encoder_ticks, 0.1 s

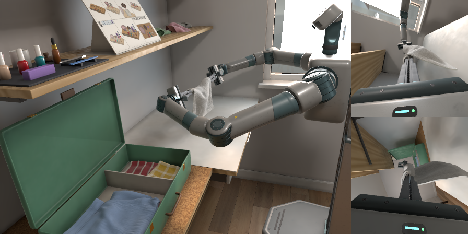R joints 89 43 -103 75 6 57 11, 711 -110 284, 3 100 -8, -41 -7 -91, 3. L joints 63 38 -52 70 144 -71 37, 716 131 284, -2 -100 -8, -40 8 -91, 3. Torso joints 684. Base. Camera 38 1424 738, 48 -79 -38, -87 -49 -7
3061,2542,875,2905,2116,2693,2170,3,2767,2483,1461,2840,3684,1244,2470,3,684,0,0,2048

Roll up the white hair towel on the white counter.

3071,2526,848,2875,2136,2708,2268,2,2780,2472,1447,2809,3684,1234,2568,1,685,0,0,2048
